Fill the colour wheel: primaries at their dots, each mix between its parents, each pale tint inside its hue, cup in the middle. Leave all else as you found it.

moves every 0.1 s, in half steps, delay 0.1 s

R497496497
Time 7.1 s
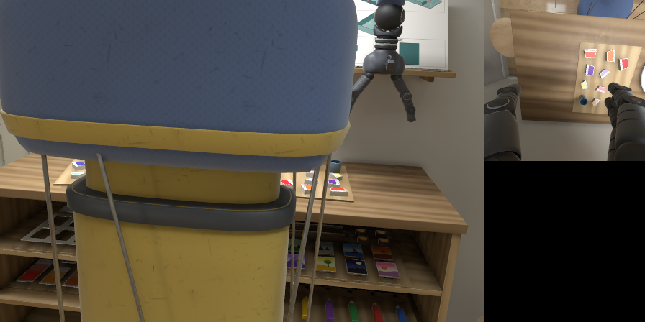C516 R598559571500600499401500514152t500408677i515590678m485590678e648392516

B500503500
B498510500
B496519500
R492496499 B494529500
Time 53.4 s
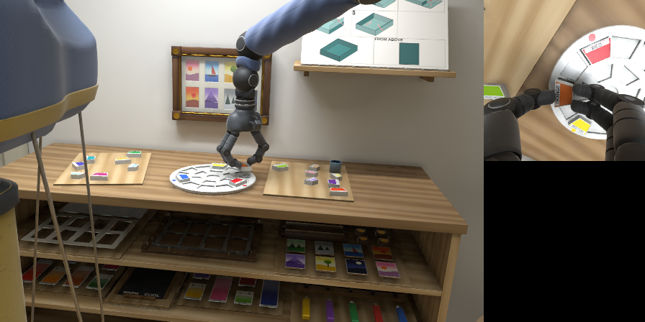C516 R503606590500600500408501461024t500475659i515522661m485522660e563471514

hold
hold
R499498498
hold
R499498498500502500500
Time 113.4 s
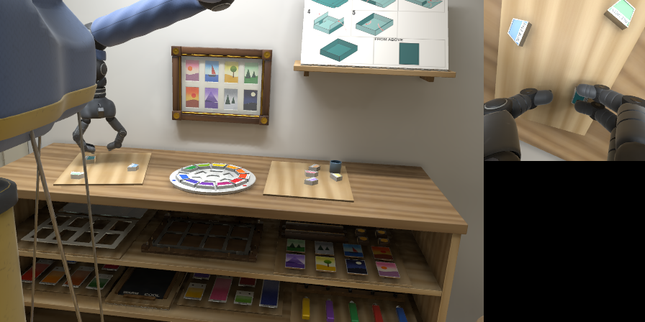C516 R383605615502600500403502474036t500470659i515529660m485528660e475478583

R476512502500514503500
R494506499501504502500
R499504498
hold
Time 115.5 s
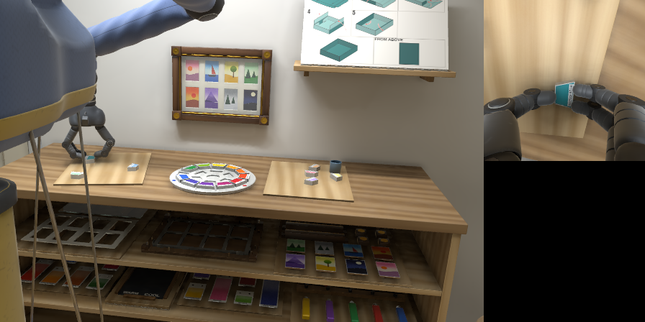C516 R378611616500600500401500484025t500475658i515522659m485522659e473483583

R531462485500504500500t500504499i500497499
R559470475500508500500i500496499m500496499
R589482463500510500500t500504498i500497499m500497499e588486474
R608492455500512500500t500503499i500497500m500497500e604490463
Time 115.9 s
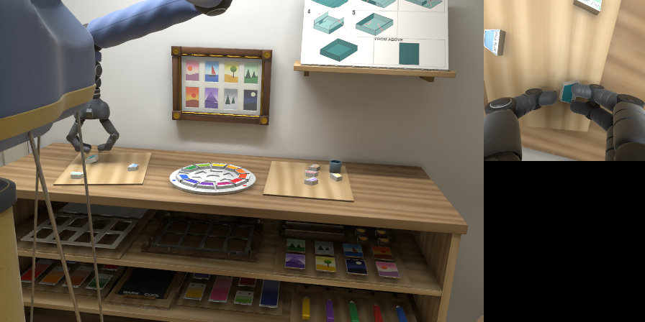C516 R387604612500600500401500487018t500479657i515519659m485519658e486479579

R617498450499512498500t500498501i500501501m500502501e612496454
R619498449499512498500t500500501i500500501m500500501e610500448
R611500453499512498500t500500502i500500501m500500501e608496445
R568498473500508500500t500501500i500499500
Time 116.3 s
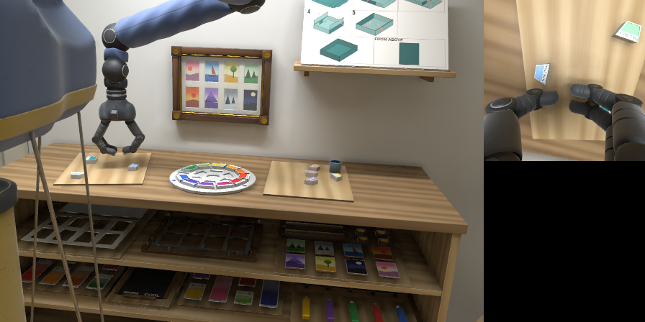C516 R412604602500600501400500496017t500479657i515519659m485519659e509477569

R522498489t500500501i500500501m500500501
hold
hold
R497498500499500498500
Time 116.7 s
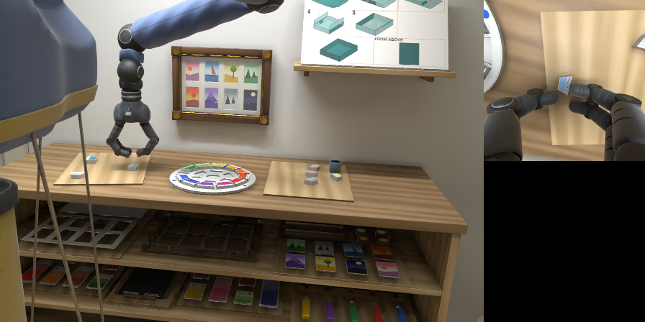C516 R417604600500600501400500498017t500480658i515519660m485519660e512477568

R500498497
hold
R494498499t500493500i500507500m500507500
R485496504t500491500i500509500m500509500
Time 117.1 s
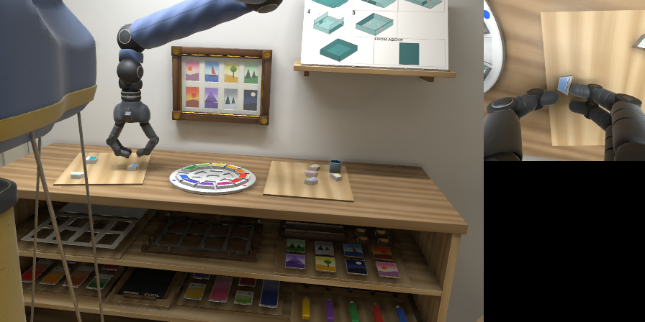C516 R418604600500600500400500498017t500479659i515519660m485519660e511477568

R466496512
R432498525500498500500
R398498537500496500500
R373500547500496500500e383510552
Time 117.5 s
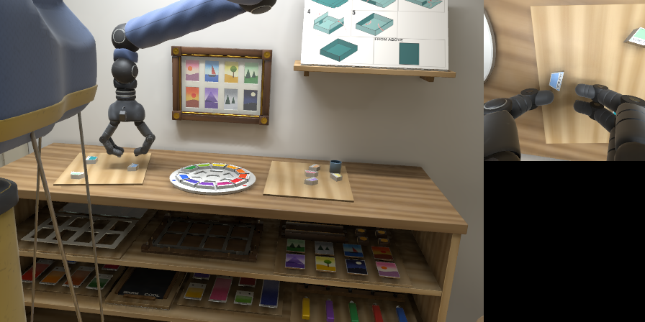C516 R408604604500600500400500497034t500471658i515527660m485527660e500479574

R367502550500496500500e377506549
R387506541501496502500
R419508530
R456510516503498500500
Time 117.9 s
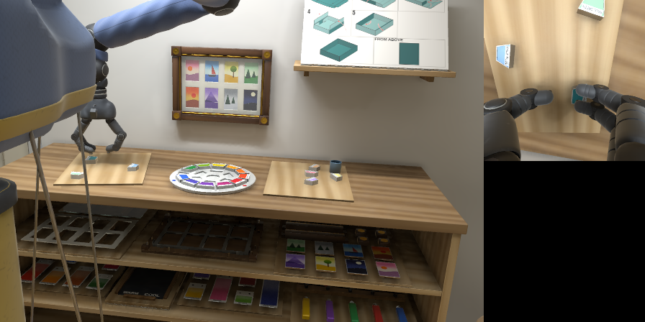C516 R384605614500600499400500495035t500471658i515528660m485528660e478481582

R483510504
R496508498
hold
R499500498
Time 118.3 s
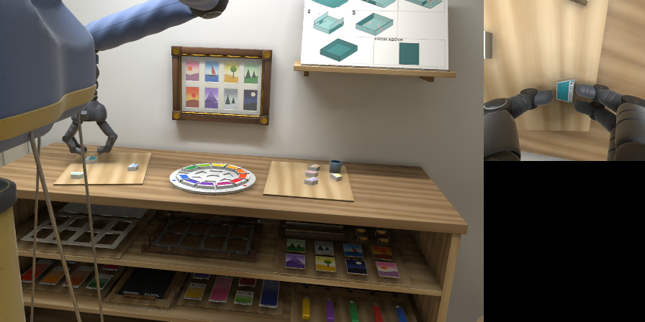C516 R380608615500600500400500494035t500471658i515528660m485528660e475482582

hold
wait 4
R499498498
hold
hold
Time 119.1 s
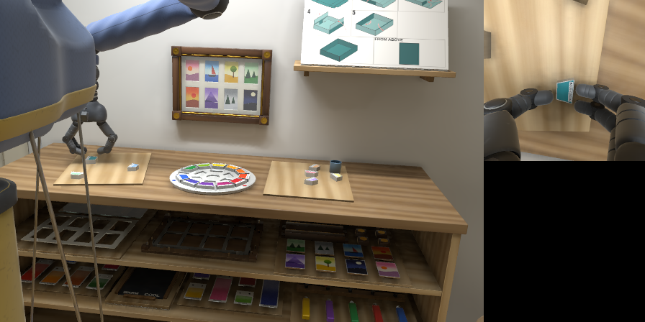C516 R380608615500600500400500494035t500471658i515528660m485528660e475482582

R499506498
R497512500
R496516498
R497514500t500507500i500495500m500496500
R499510498m500495500
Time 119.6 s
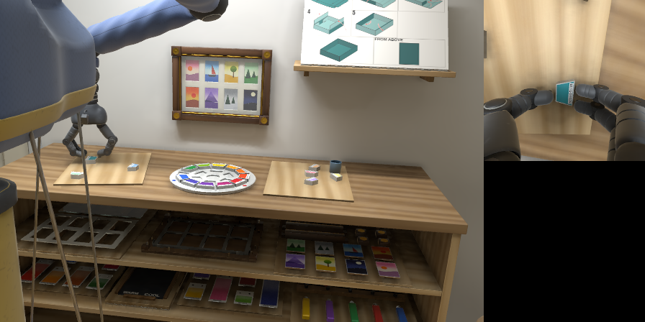C516 R380611615500600500400500494034t500471658i515528660m485528660e474484582

Rt500506500i500495500m500495500
R497500500i500495500m500495500
Rt500499499i500498499m500499499
Rt500501498i500497498m500498499
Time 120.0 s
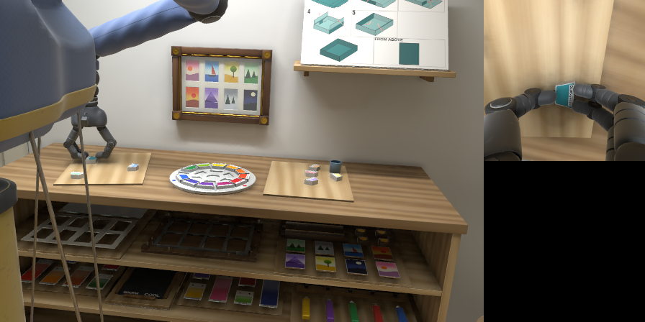C516 R380612615500600500400500494025t500475659i515523661m485523660e474485582

R499500498i500498498
Rt500503499i500497499m500498500
R499494498
R499488498i500498500
R500474497t500504498i500497499m500498499
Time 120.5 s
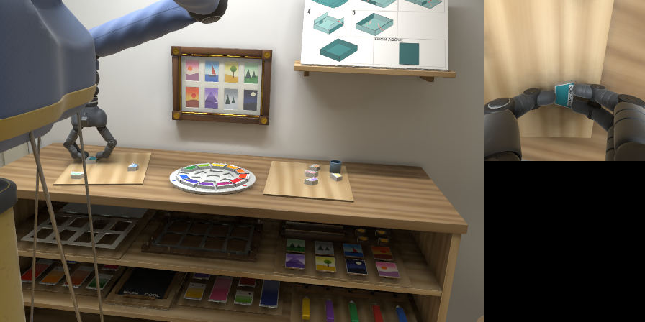C516 R380611615500600500400500494025t500475658i515522660m485522660e475485582

R508464494
R531464485500502500500t500505498i500496499m500496499
R558472473500504500500m500496498e563478485
R587482464500508500500t500506498i500495498
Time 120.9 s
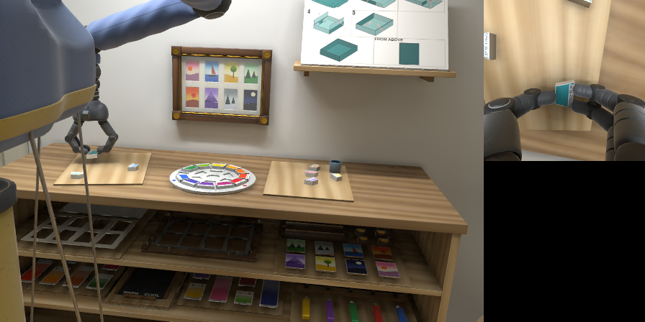C516 R384605613500600500400500495024t500476658i515522660m485522660e483480580

R607492456500508500500i500494498m500495498
R617498450497508500500
R617498450497510500500e607496448
R616498452499510498500e606490444
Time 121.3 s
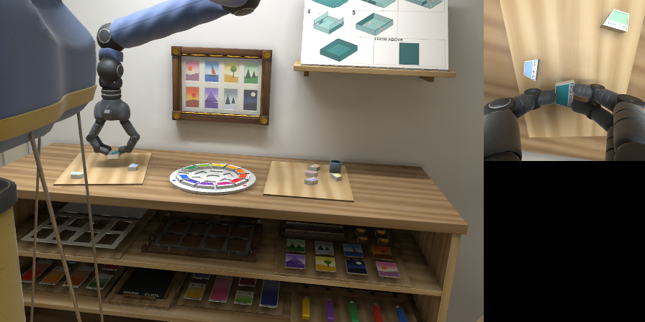C516 R407604605499600500400499501024t500476659i515522660m485522660e505479571

R616498452499508498500e604492438
R617498450499508498500e606490431
R617498450500510500500e607488422
R617500450500510500500
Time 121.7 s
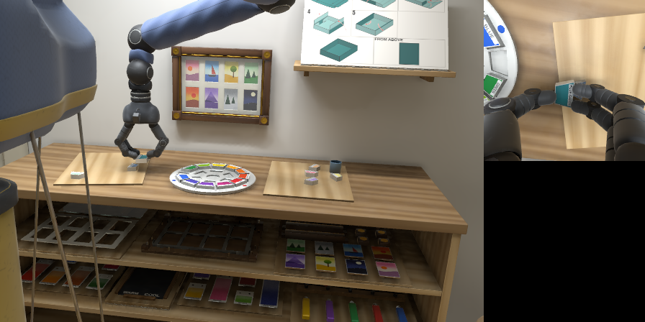C516 R432604595500600500400500507024t500475659i515522660m485522660e528476556

R611500453499508498500t500507496
R596504460499508498500
R573504469
R543506483499504498500e532498466
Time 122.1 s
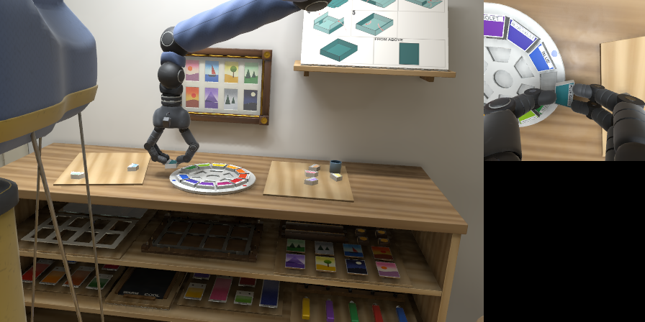C516 R454605586500600500401500513024t500476659i515522661m485522660e544476541

R518506490e513496487
R503504497e505498496
Re502506496
hold
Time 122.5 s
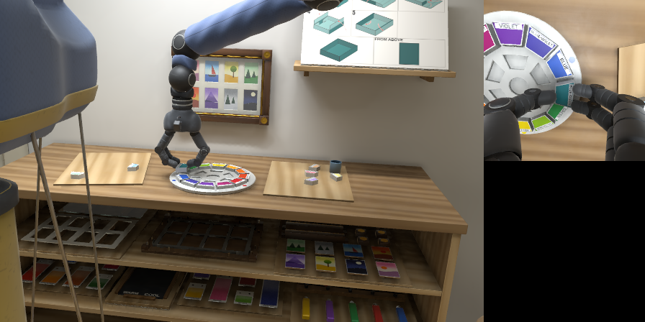C516 R458606584500600500401500514024t500476659i515522661m485522661e545475540

R499498498
hold
hold
hold
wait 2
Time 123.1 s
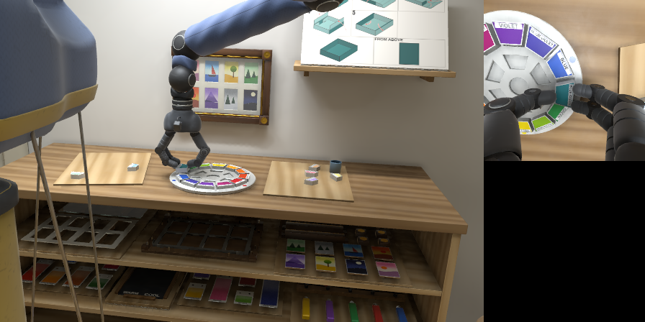C516 R458607584500600500401500514024t500476659i515522661m485522661e545476540

R496496498
hold
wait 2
R499504498501500504500
R499510498501500507500
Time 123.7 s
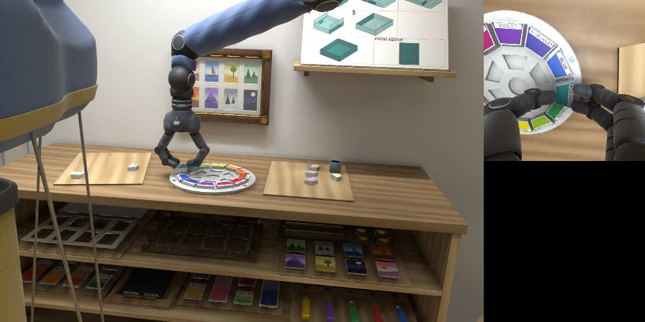C516 R458606584500600500401500514024t500476659i515522661m485522661e546476539

R499514498
R496512498
R496510498
R497506500t500505497i500496498m500496498
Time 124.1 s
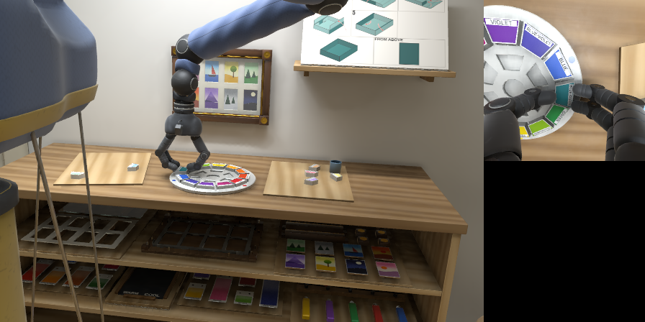C516 R458610584497600500401497514024t500476659i515522661m485522661e546478538

R499502498t500502499i500499499m500499499
Rt500499500i500501500m500501500
Rt500498500i500502500m500502500
Rt500496500i500504500m500504500
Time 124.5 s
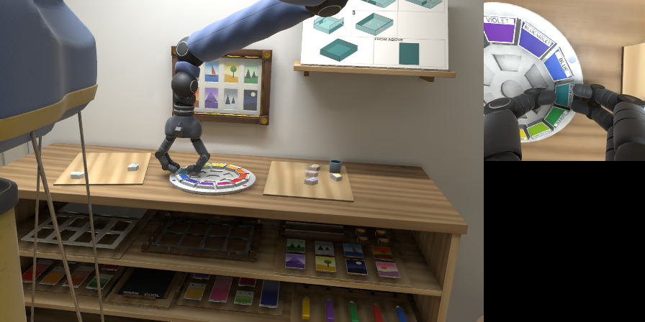C516 R458611584497600500401497514025t500475659i515523660m485523660e546479538

Ri500504500m500504500
hold
hold
hold
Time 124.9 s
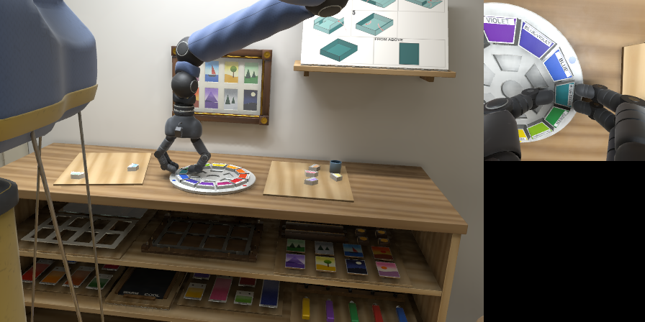C516 R458611584497600500401497514033t500472659i515527661m485527661e546479538

hold
R497494500
R496490498t500502500i500499500m500499500
R494480499t500504499i500498499m500498499
R488474502t500502500i500497500m500497500
R466474510t500502499i500498499m500498499e483486524
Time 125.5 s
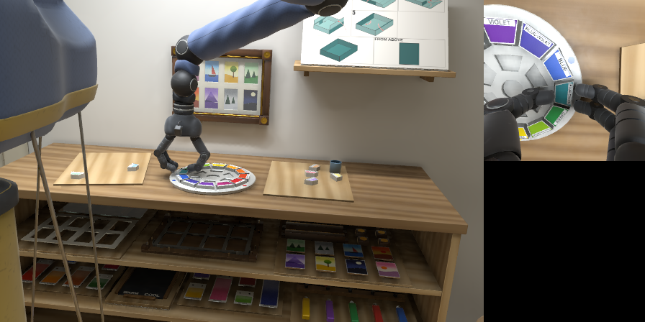C516 R457608584497600500401497514029t500474658i515526660m485526660e546477538

R438482520t500503499i500497499m500497499
R410490530500500497500t500505498i500497498m500497498
R393494536t500499501i500500501m500500501
R382498540500500497500i500501501m500501501e405510583
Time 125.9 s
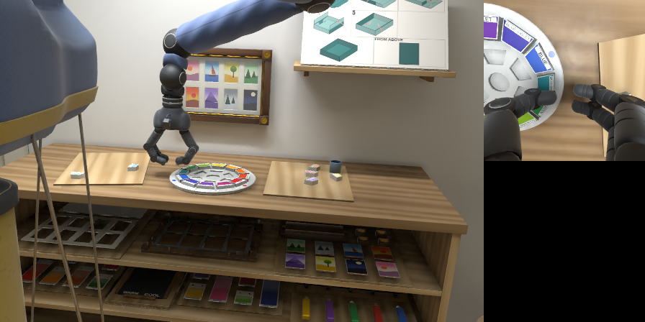C516 R444605589498600500401498514022t500478657i515522659m485523659e534478551

R386498537500500497500
R400500530500500497500
R424504524
R455506514
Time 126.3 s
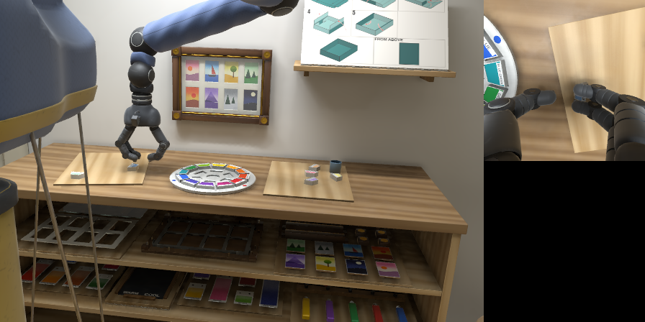C516 R422606597500600500401500515026t500475659i515524660m485524660e515480565

R480506504500500500500
R494504499
hold
hold
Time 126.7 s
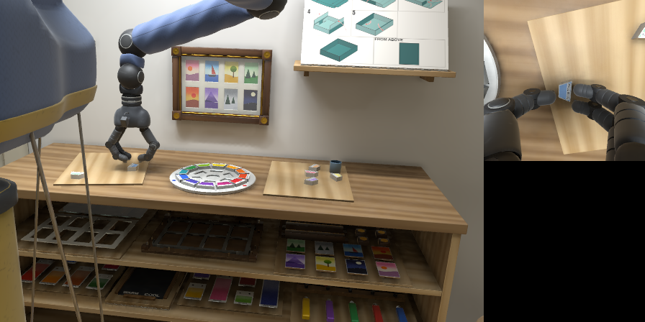C516 R418607598500600500401500515027t500475659i515524660m485524660e513481566

R496498498
hold
R499498498
hold
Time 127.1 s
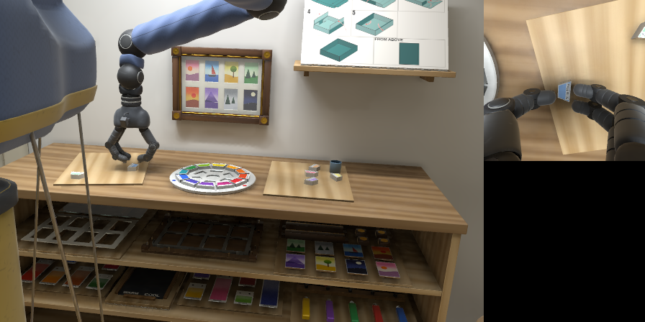C516 R418608598500600500401500515027t500475659i515524660m485524660e513481566

R499498498
hold
R497504500
R497512500
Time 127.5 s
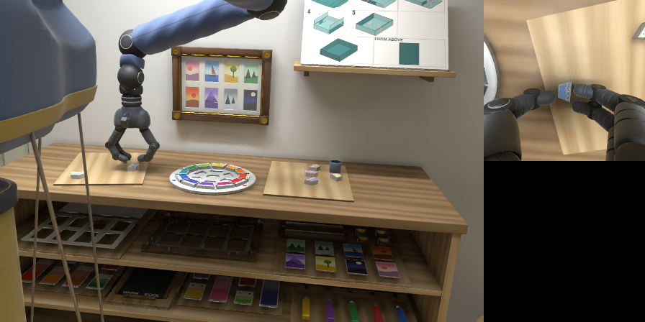C516 R418608598500600500401500515027t500475659i515524660m485524660e513482566

R497516500
R497514497t500505500i500496500m500496500
R497510497t500506500i500495500m500495500
Ri500495500m500495500
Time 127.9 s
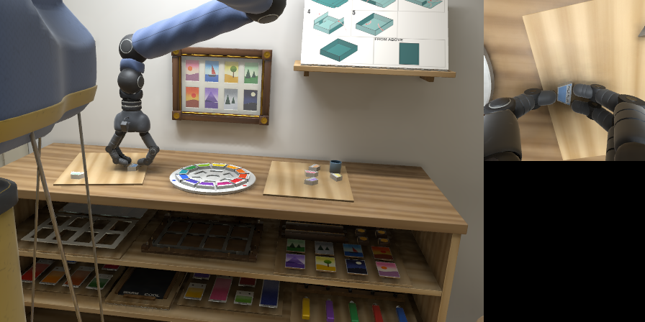C516 R418611598500600500401500515020t500478659i515521660m485521660e512484566

Rt500503500i500495500m500495500
R499498498t500498500i500499500m500499500
Rt500500498i500499499m500499499
Rt500502497i500498498m500498498
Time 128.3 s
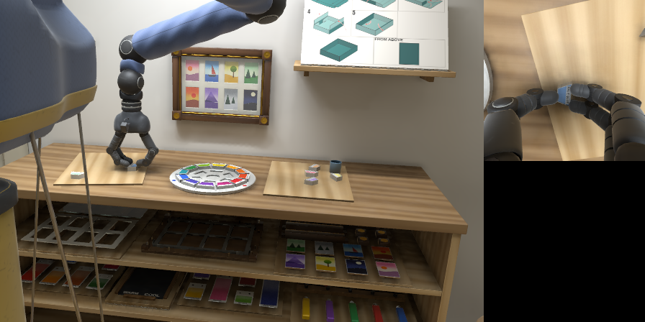C516 R418612598500600500401500515017t500479659i515518660m485518660e512484566

Rt500502499i500499499m500499499
Rt500503499i500497499m500497499
R497496500t500504499
R497492500
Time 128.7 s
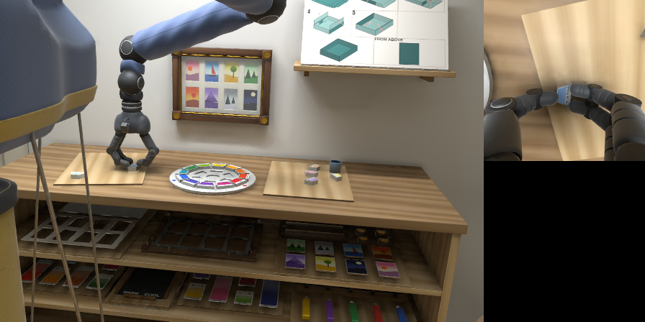C516 R418612598500600500401500515017t500479658i515518660m485518660e512484566

R499482498t500505498i500496499m500496499
R502470496t500506497e507478499
R517466489500494500500i500495498m500495498
R542470479502486499500
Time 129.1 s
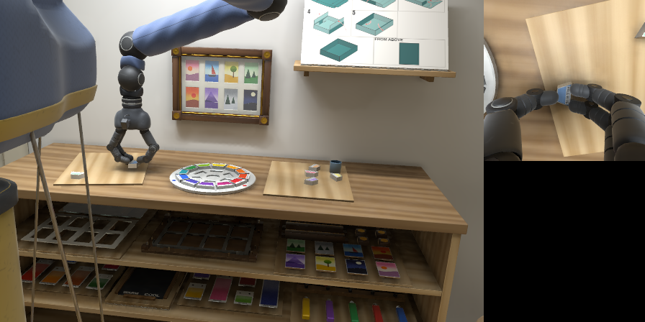C516 R419607598500600500401500513017t500479659i515518660m485518660e514480565

R573482466500478500500
R597490457500472500500
R611496453499468498500e595476430
R614498450499466498500e593476424
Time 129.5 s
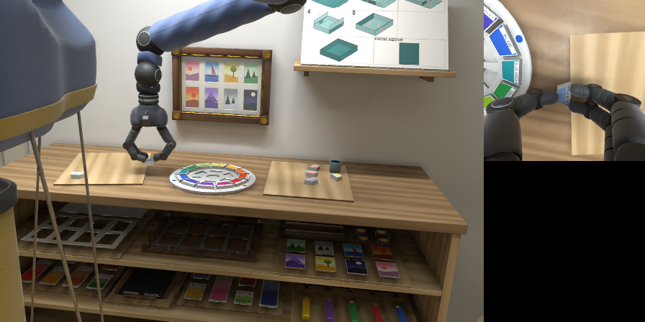C516 R438605590500600500400500494017t500479659i515518660m485518660e531476554

R614498450499466498500e592476417
R613498449500466500500
R604498453499470498500
R585502461499476498500
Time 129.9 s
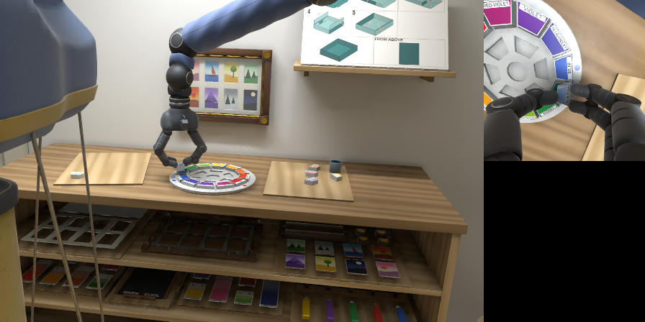C516 R462605580499600500404499471017t500479659i515518660m485518660e549472536

R555504476499484498500
R528504487500490497500
R509502495
R500500497500500500500
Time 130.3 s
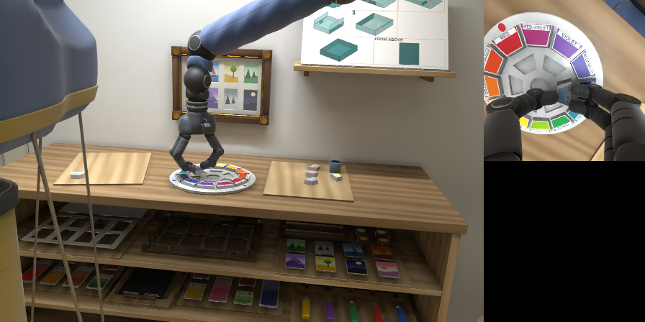C516 R470606576500600500407500463017t500479659i515518660m485518660e554472530

hold
R499498498
hold
hold
